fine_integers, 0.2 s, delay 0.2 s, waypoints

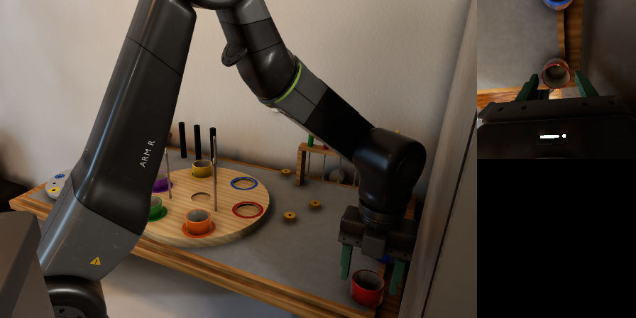R 96 -476 54, 0 0 -100, -65 -76 0, 68. Base. Camera -337 -146 511, 88 -21 -42, -23 -97 -1
9600,-47579,5366,-29463,10882,28,6808,0,0,0

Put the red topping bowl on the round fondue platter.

9706,-47588,3982,-29541,10701,-23,6808,30,44,1
